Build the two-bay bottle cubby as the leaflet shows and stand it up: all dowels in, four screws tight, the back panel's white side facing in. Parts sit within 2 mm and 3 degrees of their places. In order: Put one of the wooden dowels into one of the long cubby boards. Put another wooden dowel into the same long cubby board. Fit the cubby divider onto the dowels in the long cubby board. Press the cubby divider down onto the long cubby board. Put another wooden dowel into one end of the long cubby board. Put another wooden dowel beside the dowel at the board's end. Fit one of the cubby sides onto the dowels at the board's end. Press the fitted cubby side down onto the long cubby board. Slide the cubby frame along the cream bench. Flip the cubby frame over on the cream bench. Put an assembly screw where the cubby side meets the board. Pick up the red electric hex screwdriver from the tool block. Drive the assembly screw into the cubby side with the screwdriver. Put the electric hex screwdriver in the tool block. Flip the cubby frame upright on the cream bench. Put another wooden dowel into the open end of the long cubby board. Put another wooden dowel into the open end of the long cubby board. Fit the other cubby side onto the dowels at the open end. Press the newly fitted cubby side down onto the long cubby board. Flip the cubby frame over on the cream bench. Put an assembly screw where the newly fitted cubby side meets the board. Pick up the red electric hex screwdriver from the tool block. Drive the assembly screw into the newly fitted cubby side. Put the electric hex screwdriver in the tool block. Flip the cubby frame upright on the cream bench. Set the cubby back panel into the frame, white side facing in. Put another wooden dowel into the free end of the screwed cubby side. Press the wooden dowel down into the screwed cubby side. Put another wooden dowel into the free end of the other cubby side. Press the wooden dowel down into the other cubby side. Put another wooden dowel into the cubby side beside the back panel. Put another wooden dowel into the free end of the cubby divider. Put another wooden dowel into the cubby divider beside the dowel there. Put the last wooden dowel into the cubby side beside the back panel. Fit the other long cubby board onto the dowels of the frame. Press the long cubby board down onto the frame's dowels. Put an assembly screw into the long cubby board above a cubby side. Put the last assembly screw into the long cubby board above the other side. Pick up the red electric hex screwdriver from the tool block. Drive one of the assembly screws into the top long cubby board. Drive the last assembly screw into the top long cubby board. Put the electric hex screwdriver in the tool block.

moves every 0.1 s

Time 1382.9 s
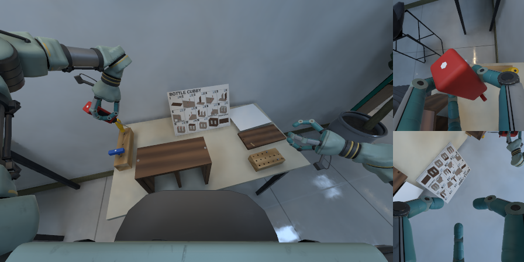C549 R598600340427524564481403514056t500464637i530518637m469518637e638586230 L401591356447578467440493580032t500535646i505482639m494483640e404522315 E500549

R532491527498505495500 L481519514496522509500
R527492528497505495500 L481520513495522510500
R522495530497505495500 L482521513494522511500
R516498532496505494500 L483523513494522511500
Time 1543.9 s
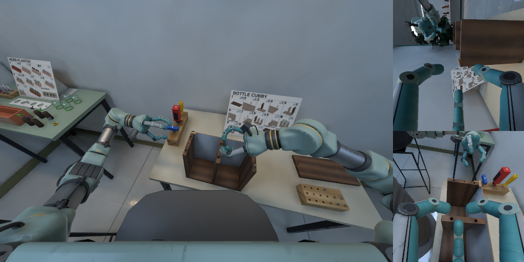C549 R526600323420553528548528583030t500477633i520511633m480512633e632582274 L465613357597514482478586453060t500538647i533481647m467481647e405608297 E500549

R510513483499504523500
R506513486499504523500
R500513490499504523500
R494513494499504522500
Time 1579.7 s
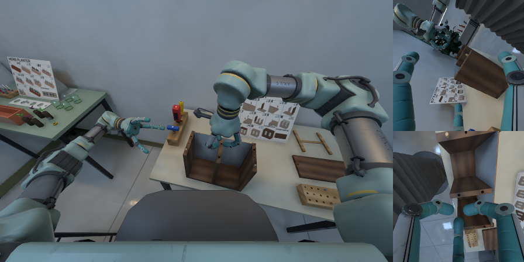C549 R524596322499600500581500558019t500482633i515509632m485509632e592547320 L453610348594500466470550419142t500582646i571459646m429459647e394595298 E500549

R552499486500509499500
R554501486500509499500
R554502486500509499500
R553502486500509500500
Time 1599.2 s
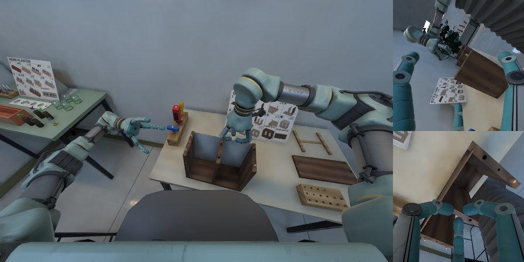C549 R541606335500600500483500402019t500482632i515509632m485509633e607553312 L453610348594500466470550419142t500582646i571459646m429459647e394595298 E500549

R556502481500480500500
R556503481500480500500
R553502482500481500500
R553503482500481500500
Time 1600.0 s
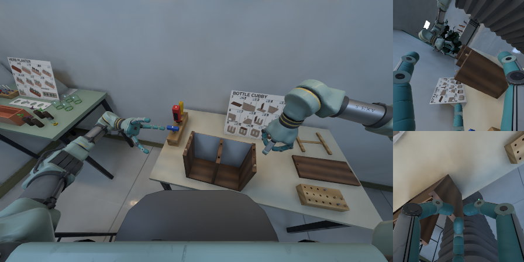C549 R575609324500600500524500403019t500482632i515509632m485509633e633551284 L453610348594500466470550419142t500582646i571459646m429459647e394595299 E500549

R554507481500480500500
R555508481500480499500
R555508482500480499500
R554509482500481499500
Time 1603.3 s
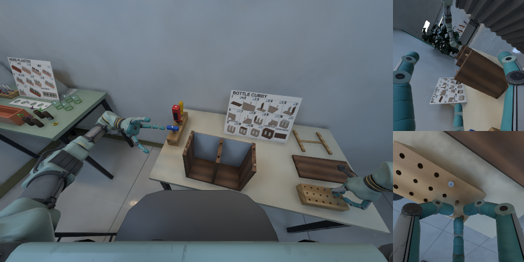C549 R666661295500600500598500482019t500482632i515509632m485509633e645557245 L452610348594500466470550419142t500582646i571459646m429459647e393595299 E500549

R497511500
R497516500
R498516499
R499511499
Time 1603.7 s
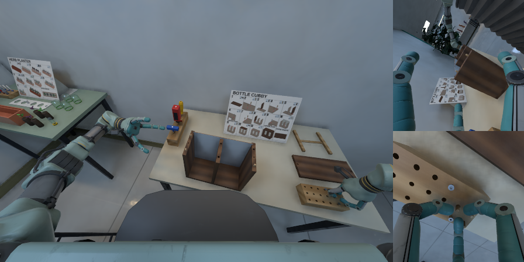C549 R665666295500600500598500482019t500482632i515509632m485509633e645558248 L452610348594500466470550419142t500582646i571459646m429459647e393595299 E500549

hold
hold
R499499499
hold
Rt500505500i496497500m504497500
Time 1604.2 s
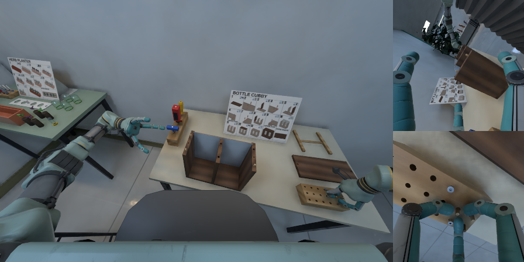C549 R665668295500600500598500482019t500482632i515509632m485509633e644559248 L452610348594500466470550419142t500582646i571459646m429459647e393595299 E500549

hold
Rt500505500m504497500
Rt500504500i496498500m505498500
Rt500504500i496498500m505498500
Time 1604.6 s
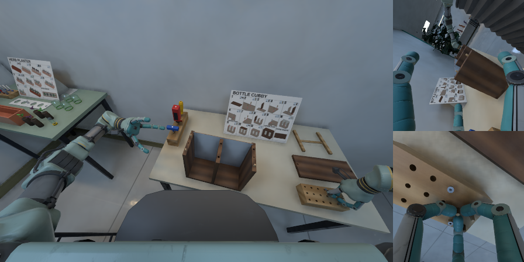C549 R665668295500600500598500482009t500488632i511506632m489506633e644559248 L452610348594500466470550419142t500582646i571459646m429459647e393595299 E500549

Rt500504500i496498500m505498500
Rt500504500i498499500m502499500
Rt500507494i489494491m511493490
Rt500515487i479488479m521488478
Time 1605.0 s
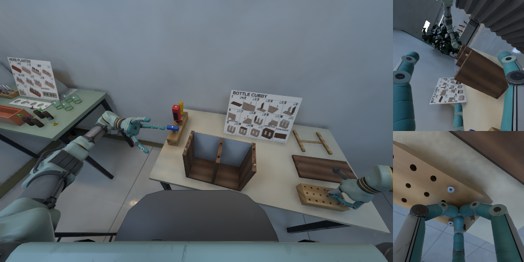C549 R665668295500600500598500482003t500491633i509505633m492505633e644559248 L453610348594500466470550419142t500582646i571459646m429459647e393595299 E500549

Rt500520480i473484468m527484467
R499493499m526485469
R499484499
R499471499i474485470
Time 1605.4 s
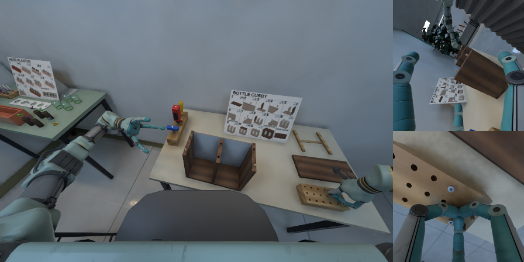C549 R665666295500600500598500483002t500492632i508505632m492505632e645559248 L453610348594500466470550419142t500582646i571459646m429459647e393595299 E500549

R498459500500499501500
R496452500
R494450501500498501500
R491452501500497500500
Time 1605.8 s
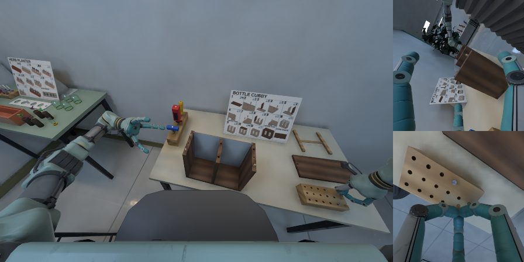C549 R665653295499600500599501484002t500492632i508505632m492505632e645554240 L452610348594500466470550419142t500582646i571459646m429459647e393595299 E500549

R488453503500496500500
R483454504500495500500
R478453506500493500500e500497485 Le503500502
R474454507500492500500
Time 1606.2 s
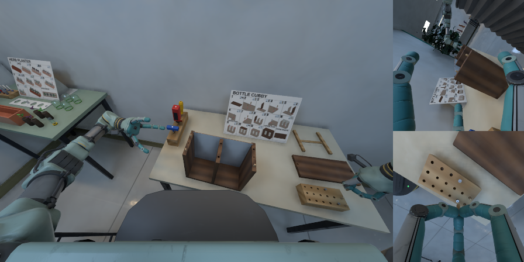C549 R660639296500600500599500489002t500492632i508505632m492505632e645551233 L452610348594500466470550419142t500582646i571459646m429459647e393595299 E500549

R470456508500491500500
R469460509500490500500
R467464509500490500500
R465466510500489500500
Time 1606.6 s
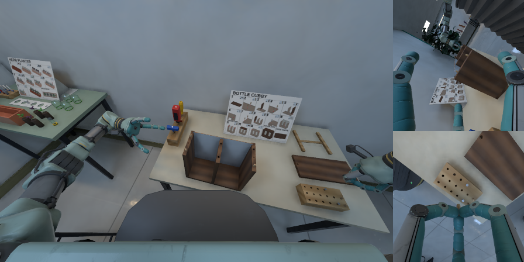C549 R651627300500600500600500499002t500492632i508505632m492505632e645551231 L453610348594500466470550419142t500582646i571459646m429459647e394595299 E500549

R461467511500488500500
R458468512500487500500
R456469513499486500500
R456472513499486500500
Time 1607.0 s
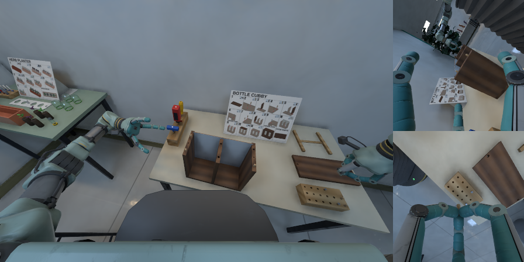C549 R639617304500600500599500513002t500492632i508505632m492505632e645550233 L453610348594500466470550419142t500582646i571459646m429459647e394595299 E500549

R457475512500487501500
R455477512500487501500
R452477513500485501500
R450478514500484500500
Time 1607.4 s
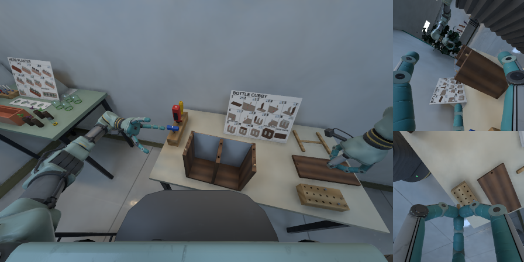C549 R625610308499600500596501527002t500492632i508505632m492505632e646550240 L453610348594500466470550419142t500582646i571459646m429459647e394595299 E500549

R452480514500485500500
R453482514500486500500
R452483514500485500500
R450484514500484500500e491495544 Le502499503
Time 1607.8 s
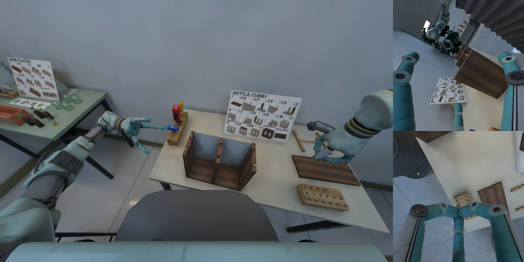C549 R611604313500600500591500543002t500492632i508505632m492505632e645550251 L453610348594500466470550419142t500582646i571459646m429459647e394595299 E500549

R448485514500484500500
R449486514500484500500
R451488513500485501500
R452490514500485501500
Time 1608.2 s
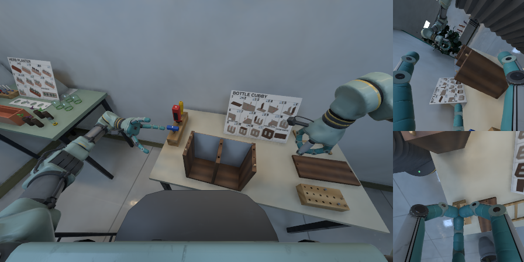C549 R595600318500600500582500558002t500492632i508505632m492505632e641548265 L453610348594500466470550419142t500582646i571459646m429459647e394595299 E500549

R449490515500484501500
R448491515500484500500
R448493514500484500500
R451494513500485500500
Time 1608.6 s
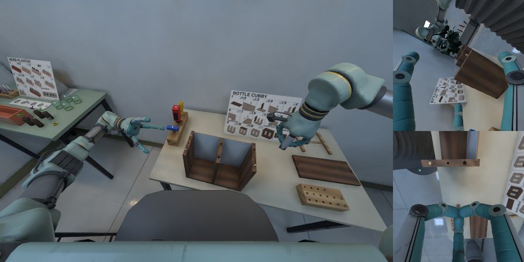C549 R579598323500600499571500571002t500492632i508505632m492505632e635547280 L453610348594500466470550419142t500582646i571459646m429459647e393595299 E500549

R452496513500485501500
R452497514501485501500
R450498514501484501500
R449500514501484500500
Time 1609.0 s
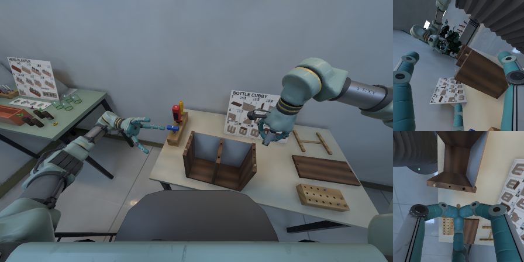C549 R564597328500600500558500582002t500492632i508505632m492505632e626546294 L453610348594500466470550419142t500582646i571459646m429459647e394595299 E500549

R450502514500485500500
R453503513500485500500
R456505513500486500500
R458507512500486500500
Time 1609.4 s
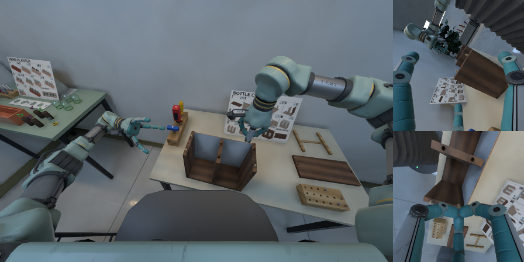C549 R549598332500600499544501590002t500492632i508505632m492505632e614545306 L453610348594500466470550419142t500582646i571459646m429459647e394595298 E500549

R458510511501487501500
R460514511501487501500
R462518510501488501500
R468522509500489500500
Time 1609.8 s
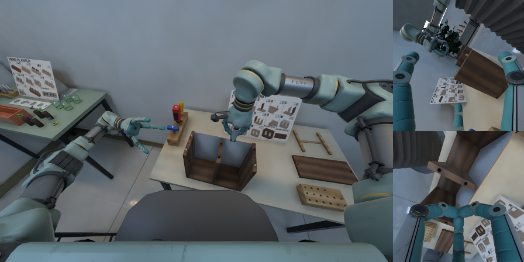C549 R536602336500600500531500595002t500492632i508505632m492505632e603547314 L453610348594500466470550419142t500582646i571459646m429459647e394595298 E500549

R474527507500491500500
R482524504500494500500
R491516501
hold
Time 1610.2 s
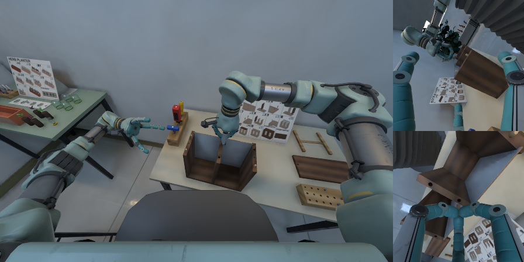C549 R529610338500600499523501597002t500492632i508505632m492505632e597551318 L453610348594500466470550419142t500582646i571459646m429459647e394595298 E500549

R500502499
hold
hold
hold
hold
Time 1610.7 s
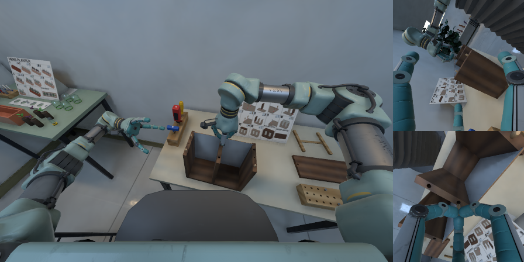C549 R529611339500600500522500597002t500492632i508505632m492505632e596551318 L453610348594500466470550419142t500582646i571459646m429459647e394595298 E500549

R501503499
R501508499501500500500
R502508499
hold
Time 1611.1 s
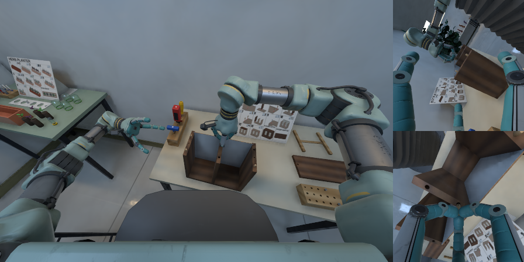C549 R529613339500600500522500597002t500492632i508505632m492505632e596553318 L453610348594500466470550419142t500582646i571459646m429459647e394595298 E500549

hold
R501500499
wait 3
R501501499
R501503499
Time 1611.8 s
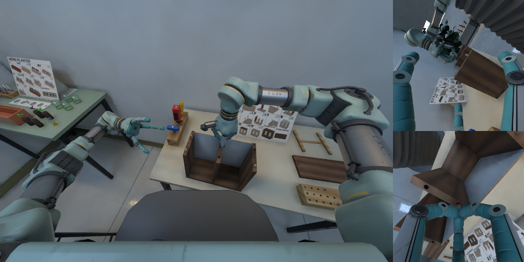C549 R529613339500600500523500597002t500492632i508505632m492505632e597553318 L453610348594500466470550419142t500582646i571459646m429459647e394595298 E500549

R501503499
R500503499
R500502499t500520480m527486470
R501503498
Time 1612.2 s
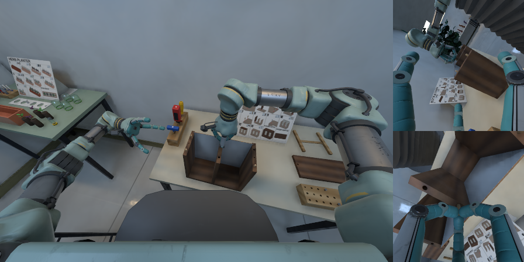C549 R529615339500600500523500597002t500492632i508505632m492505632e597554318 L453610348594500466470550419142t500582646i571459646m429459647e394595298 E500549

R501507499
R501514499
R501520499
R501524499
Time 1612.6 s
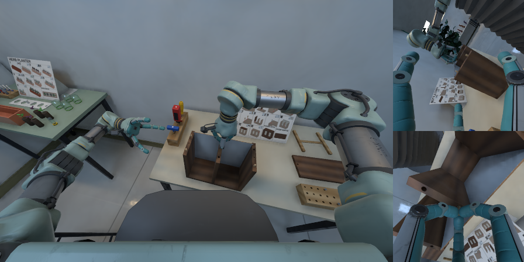C549 R529617339500600501522499597002t500492632i508505632m492505632e597555318 L453610348594500466470551419142t500582646i571459646m429459647e394595299 E500549

R501524499t500520481m526484469e499519499
R501524499e498520499
hold
hold
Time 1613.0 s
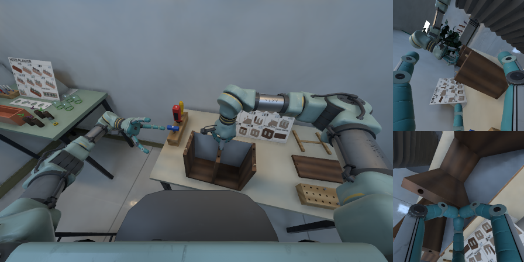C549 R529619340499600502523498597003t500491631i509505631m492505631e597558319 L453610348594500466471551419142t500582646i571459646m429459647e394595300 E500549

R501518499t500520483i474485472m526485471
hold
hold
hold
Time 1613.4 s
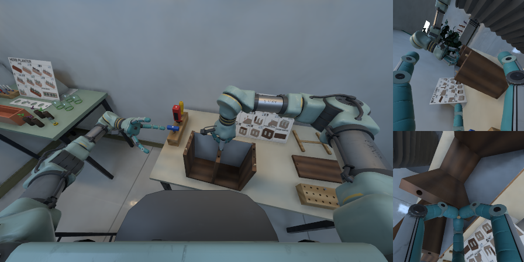C549 R529620340499600501523499597003t500491630i508505630m491505630e597559319 L453610348594500466470551419142t500582646i571459646m429459647e394595300 E500549

R502509499
R502504499
R501499499
R501495499t500516488i479488480m522488480
Rt500506496i492495494m509495494
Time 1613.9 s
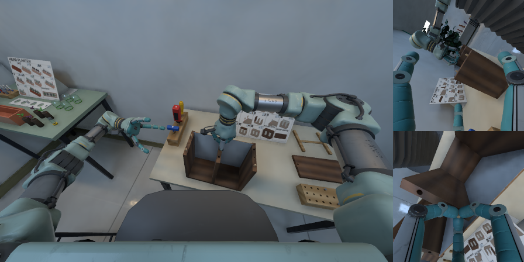C549 R529620339500600500523500597003t500491631i508505631m491504631e596558318 L453610348594500466470550419142t500582646i571459646m429459647e394595299 E500549

Rt500499500i500500499m500500499
Rt500498499i502501499m498501499
Rt500497499i503502499m497502499
Rt500496499i503502500m497502500
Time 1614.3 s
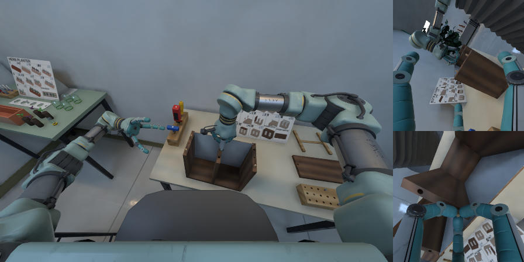C549 R529619339500600500522500597007t500488631i510505630m490505631e597557318 L453610348594500466470550419142t500582646i571459646m429459647e394595298 E500549

R501498498t500494501i505503501m496503501
Ri504503502m496503502
hold
Rt500499501i502501501
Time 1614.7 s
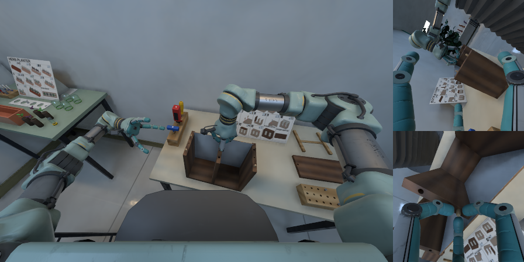C549 R529619339500600500522500597018t500483632i514509632m485508632e597557318 L453610348594500466470550419142t500582646i571459646m429459647e394595298 E500549

R501497499
R501485499
R501472499
R504461498500502500500
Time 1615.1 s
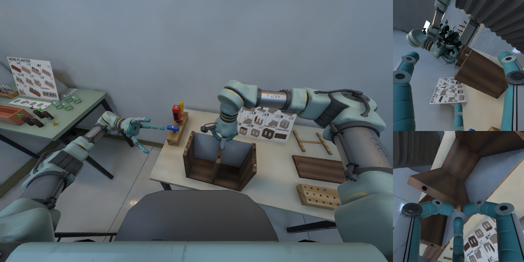C549 R529614339500600500523500597019t500482632i515509632m485509632e597555318 L453610348594500466470550419142t500582646i571459646m429459647e394595298 E500549

R509458496500504500500
R519463493500507500500
R528471491500509501500
R536481488500510500500
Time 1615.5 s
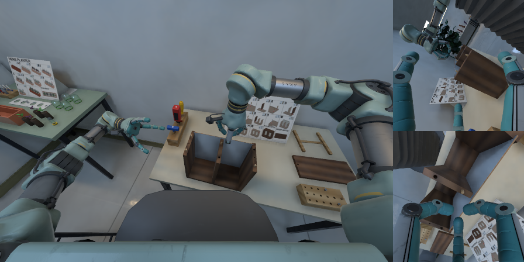C549 R535603337500600501530500596019t500482632i515509632m485509632e601547316 L453610348594500466471551419142t500582646i571459646m429459647e394595298 E500549

R541488487500510500500
R543495486500510500500
R544498486499509500500e536505473
R545502485499509500500
